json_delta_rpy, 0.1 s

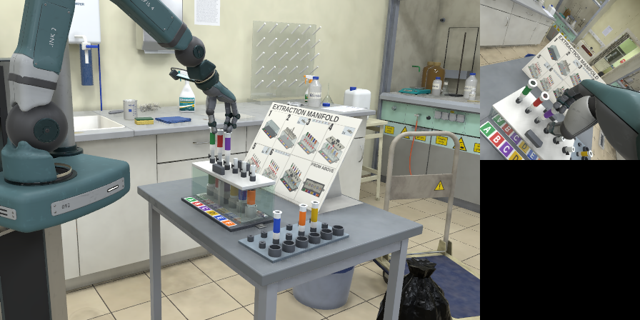R 234 457 238, 0 1 -100, 39 92 1, 30, tips 15 25 124, 24 70 126, 7 70 126. Base. Camera 827 -632 464, -43 87 -25, 89 45 3

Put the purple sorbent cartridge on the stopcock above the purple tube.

{"arm": {"position": {"x": 4.5, "y": 0.8, "z": 4.4}, "rotation": {"roll": 0.1, "pitch": 0.1, "yaw": -0.5}, "grip": 0.32}}
